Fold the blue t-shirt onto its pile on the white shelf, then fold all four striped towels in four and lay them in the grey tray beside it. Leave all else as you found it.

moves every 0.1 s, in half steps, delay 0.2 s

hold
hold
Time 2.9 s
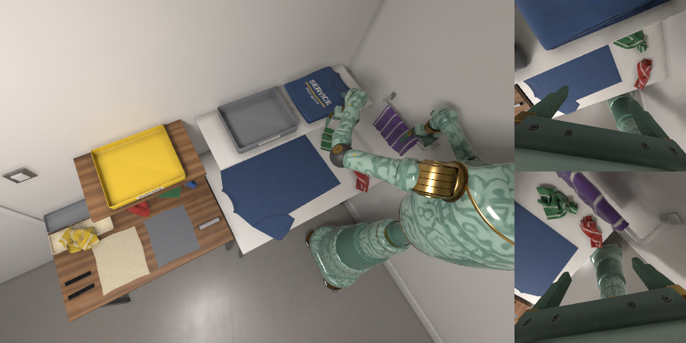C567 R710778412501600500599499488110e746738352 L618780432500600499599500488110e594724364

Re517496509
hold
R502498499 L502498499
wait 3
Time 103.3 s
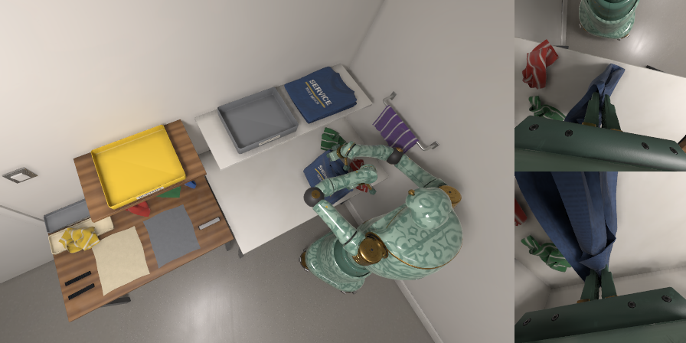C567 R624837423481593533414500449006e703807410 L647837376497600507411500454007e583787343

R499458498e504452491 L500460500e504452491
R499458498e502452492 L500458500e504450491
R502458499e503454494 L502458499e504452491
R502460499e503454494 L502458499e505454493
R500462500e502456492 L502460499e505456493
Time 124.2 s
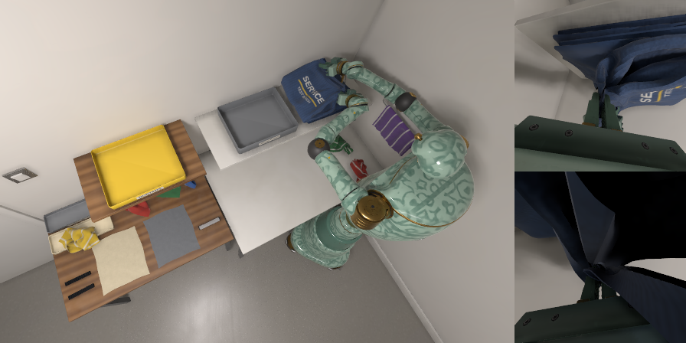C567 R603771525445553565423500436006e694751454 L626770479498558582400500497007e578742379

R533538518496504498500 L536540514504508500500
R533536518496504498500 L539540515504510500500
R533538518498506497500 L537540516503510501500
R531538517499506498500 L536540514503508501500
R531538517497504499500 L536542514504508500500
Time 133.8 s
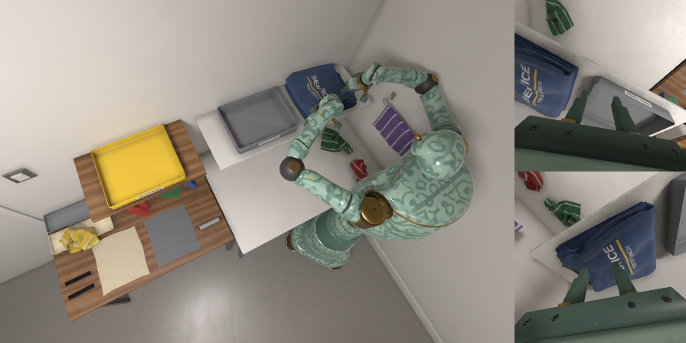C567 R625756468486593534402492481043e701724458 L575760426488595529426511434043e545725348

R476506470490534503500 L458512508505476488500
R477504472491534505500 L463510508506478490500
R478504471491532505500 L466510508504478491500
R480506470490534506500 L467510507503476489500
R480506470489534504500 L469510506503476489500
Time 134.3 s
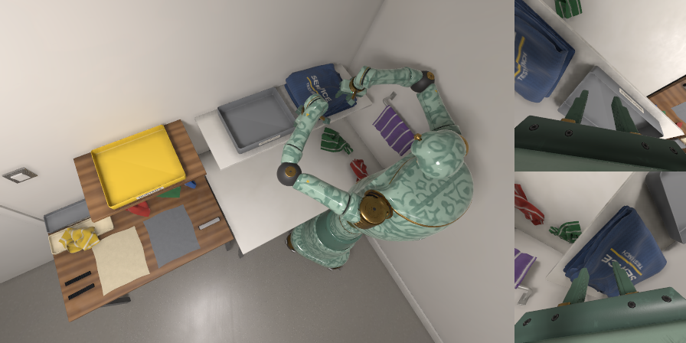C567 R618758461492595529402488513043e692718455 L563764429491595530444520420043e543729345

R479506473490534503500 L471508505503476489500
R480506474491532505500 L475508505503478489500
R482506473495532507500 L478506506504476491500
R483506475501532509500 L480506505504476491500
R481506476503532510500e479496492 L483504503503478489500
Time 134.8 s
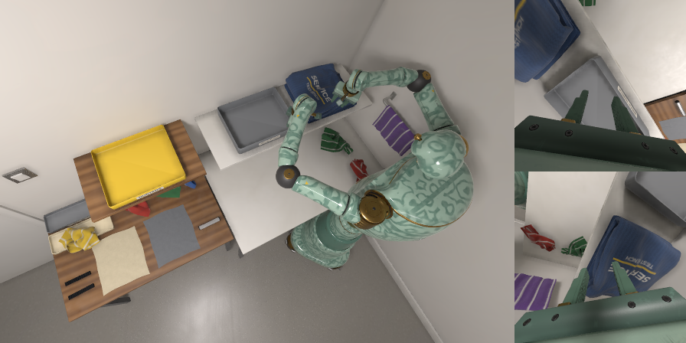C567 R612760453496597522411486544043e685714452 L555767431495595531465527410043e542731344

R481508476503532510500 L483504503503476489500e500508500
R481508476502532508500 L488504503503476489500
R482508478502534508500 L492504502503476489500
R484508477503532510500 L494498501504476491500
R484508477503532510500 L497500499504478491500
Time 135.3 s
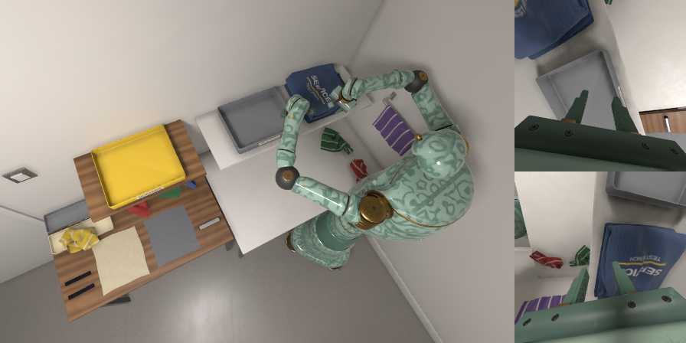C567 R607762447495597525430479568043e680712449 L550769432497595533489532406043e542732343

R485508479503532510500 L500500500501488495500
R485510479503532510500 L502498499501496497500
R488510479502532508500
R488510479502532508500
R488510479503532510500
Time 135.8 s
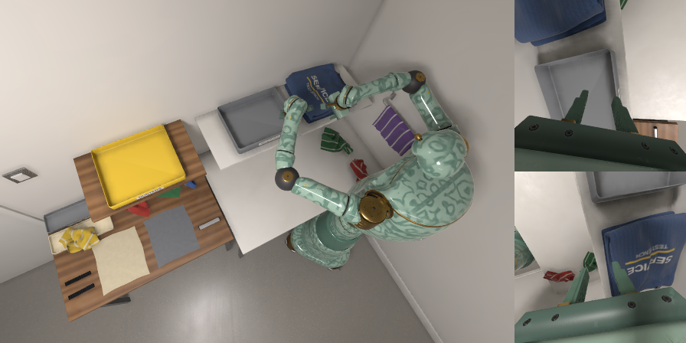C567 R602765441496595530456471585043e674709445 L549769432498594534505534406043e542732342

R488512479503532510500
R488510479502532508500
R490510483502530508500
R494506490501520506500 L500500500
R500502496
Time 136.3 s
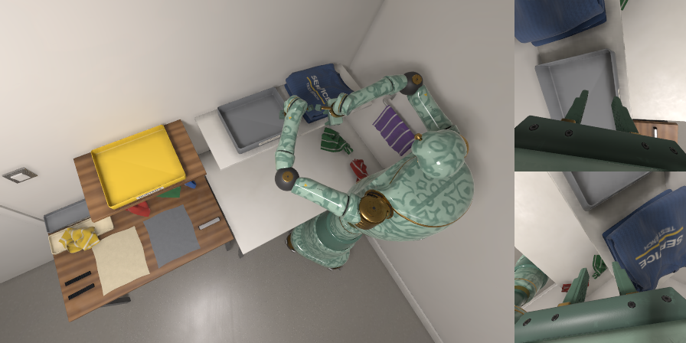C567 R599768436498594533486467593043e668706440 L549769432498594534505534406043e542732342

hold
hold
hold
B499500496
B499501488
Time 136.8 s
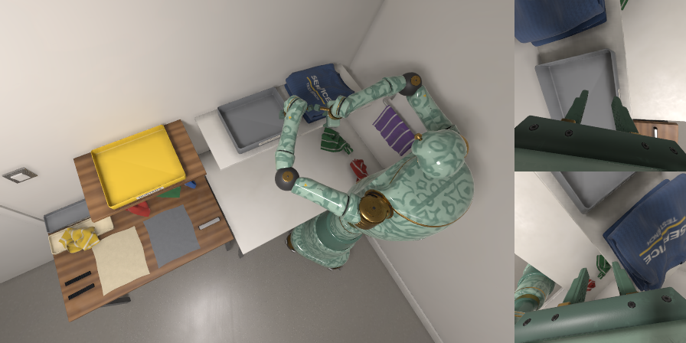C567 R598769435498594534496466594043e666706439 L549769432498594534505534406043e542733342

B498502479
B496503470
B495504462
B494505454
B494506448
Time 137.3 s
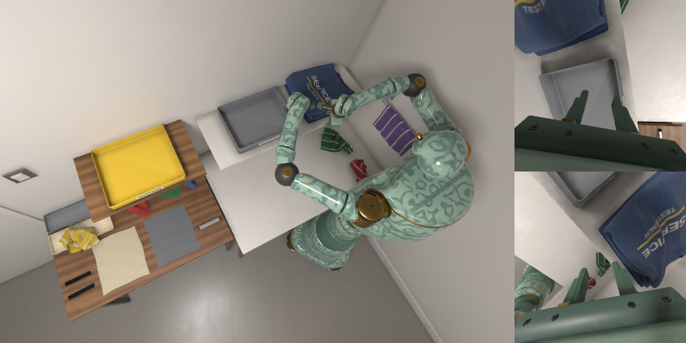C567 R603769438500594534501466594043e672706438 L554769438500594534500534406043e542733348

B493506441
B493507435
B492508430
B491508426
B490508421
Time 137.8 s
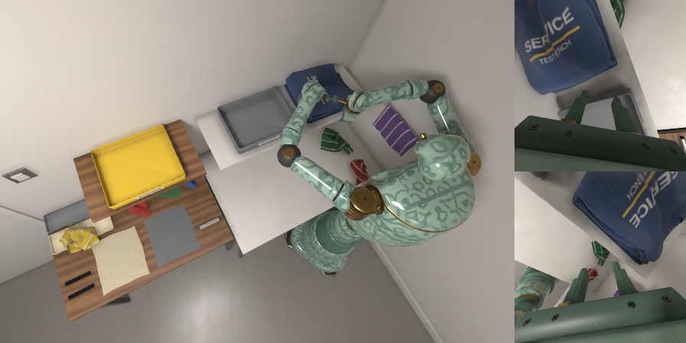C567 R624769444507594533520466592043e691706430 L576769454507594534480534408043e546733369

B490508419
B491509419
B491509418
B491509417
B490509419
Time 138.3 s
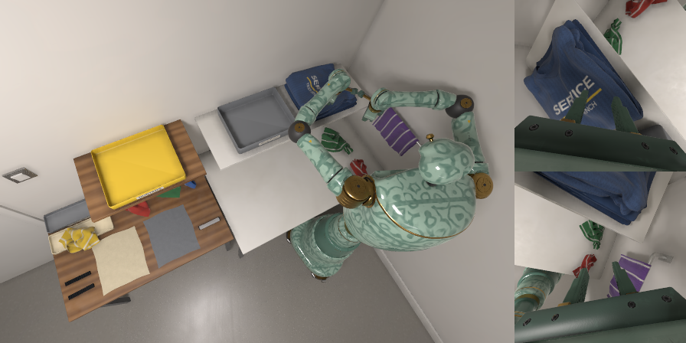C567 R655769445517594530546466582043e715706412 L612769468517594530455534418043e558733396

B490509420
B491508425
B492507429
B493507434
B493506439
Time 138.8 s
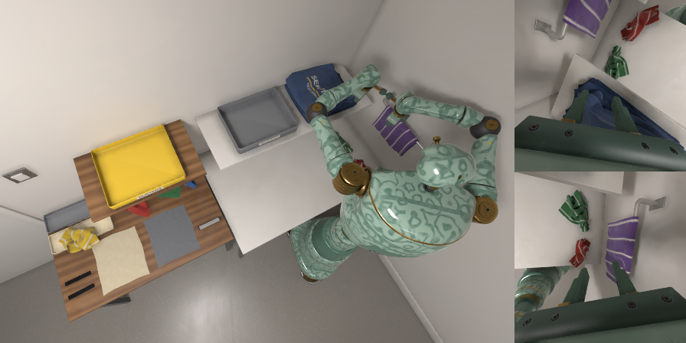C567 R685769437525594523568466565043e733706388 L651769472525594524432534435043e578733419

B493506446
B494505453
B495504460
B496503468
B498502477
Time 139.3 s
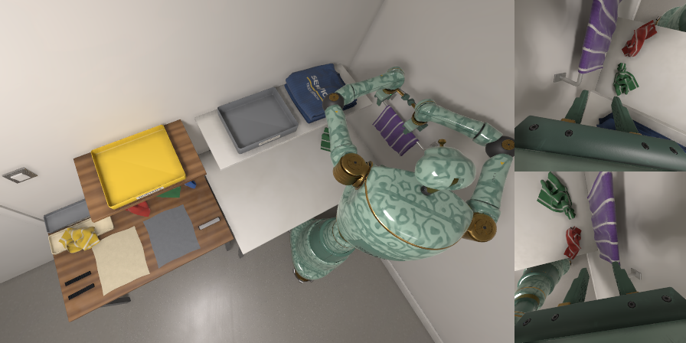C567 R705769425529594517581466548043e741706367 L680769467529594518419534452043e597733432

B499501486
hold
hold
hold
R511510507 L510510508 B500500500
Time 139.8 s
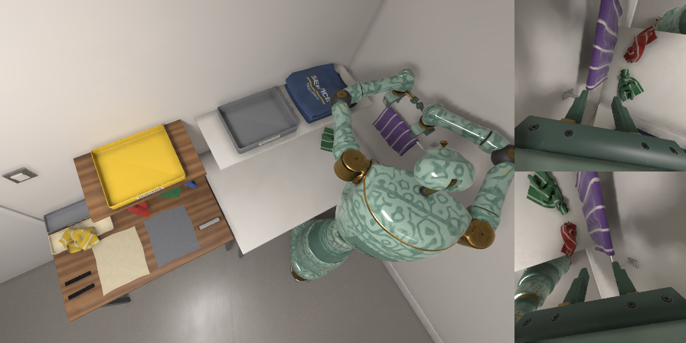C567 R712769421530594515584466542043e743706359 L690769464531594515416534458043e604733435

R522522517 L519520517
R527528519500498500500 L522526522500498500500
R524526518 L522526522
R521524516 L517524518
R520524514500498500500 L515524514
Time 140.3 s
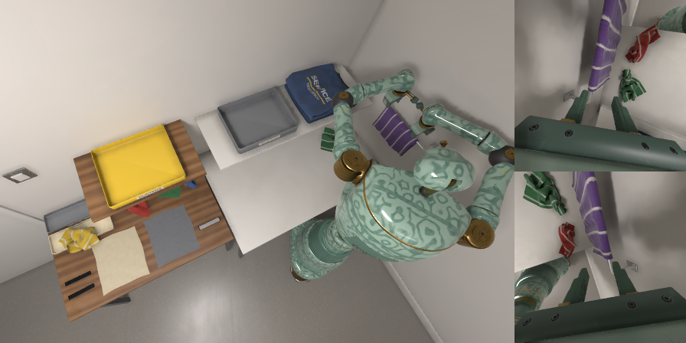C567 R715773423531594515584466542043e744709360 L692773467531594515416534457043e608734435

R519526512 L515526514500498500500
R516528512 L517526513
R516528512502498499500 L516528512
R514528508 L512528509502498499500
R513526506 L511526507
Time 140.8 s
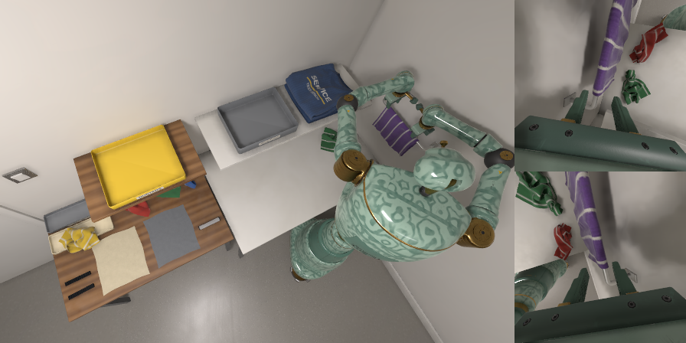C567 R721780428530594515584466543043e745716361 L697780472530594515417534456043e614738434

R512526505 L512526505
R512528505 L512528505
R510530506 L510530506
R507530505 L509528504
R506528503 L505528501
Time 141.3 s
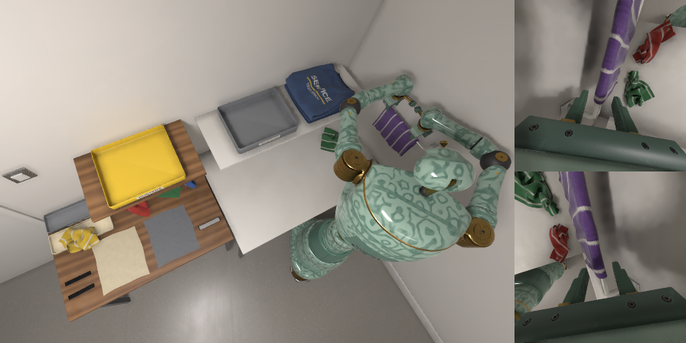C567 R724788430531594516583466544043e746722362 L701788474530594516417534456043e619742433

R502516499 L503516501
hold
hold
hold
R500500500500500500497 L499500498500500500497
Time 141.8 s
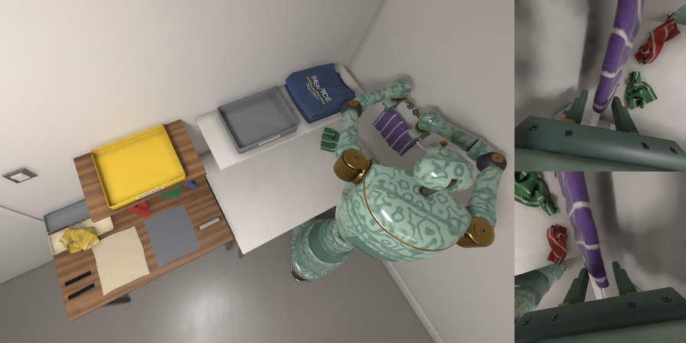C567 R726793430531594516583466544043e746725362 L702793475530594516417534456043e621745432

hold
R500500500500500500497 L499500498500500500497
hold
R499498498500500500497 L499498498500500500497
hold
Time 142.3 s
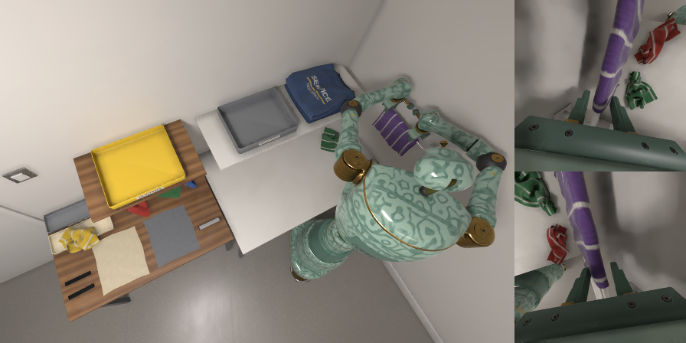C567 R726793431531594516583466544037e746726362 L702794475530594516417534456037e621745432

R500498500500500500497 L499498498500500500497
hold
R499500498500500500497 L500500500500500500497
hold
R501500497500500500497 L499498498500500500497
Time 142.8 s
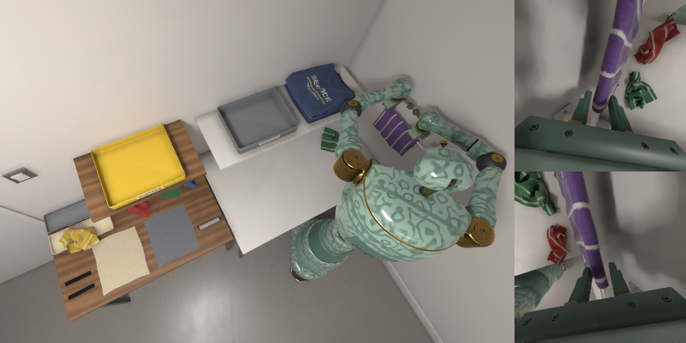C567 R726793431531594516583466544028e746726362 L702793475530594516417534456028e621745432

L499498498
R500498500500500500497 L499498498500500500497
hold
R499498498500500500497 L500498500500500500497
hold
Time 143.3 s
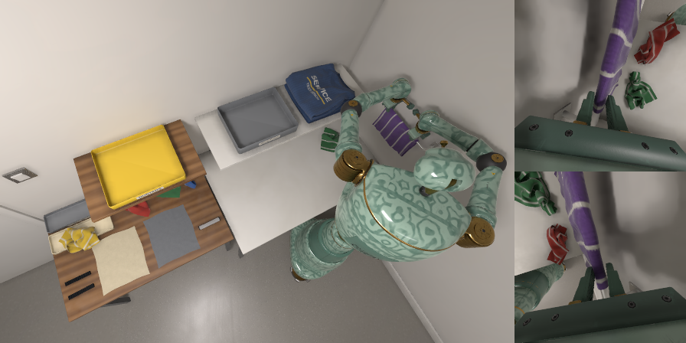C567 R726793431530594516583466544022e746726362 L702793475530594516417534456022e621745432

R502498499500500500497 L499500498500500500497
L499500498
R503498501502500499497 L499500498500500500497
hold
R503498501500500500497 L499500498500500500497
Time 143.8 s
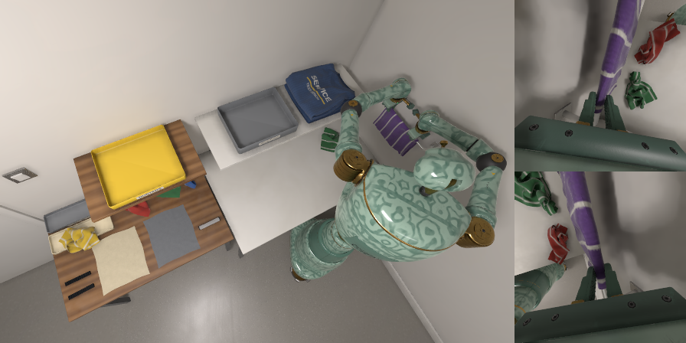C567 R725793430530594516583466544016e746726362 L702793475530594516417534456017e621745432

hold
hold
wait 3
R502496499 L499498498
R502494499 L498496497
R500492500 L498494497
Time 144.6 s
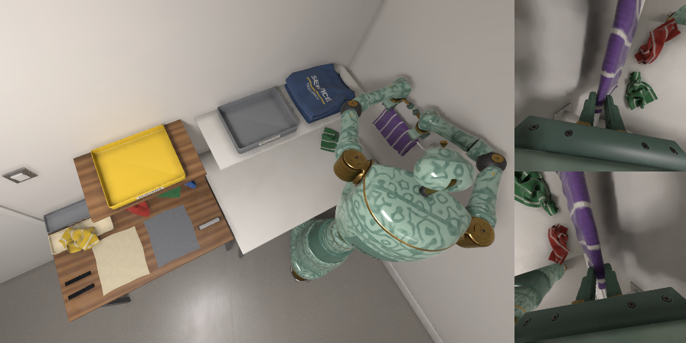C567 R725793430530594515583467544016e746726362 L702793475531594516417535456017e621745432

R500490500 L496492498
R499488498 L495488496
R499486498 L495488496
R499486498 L495488496500500500497
R499486498 L496492498500500500497
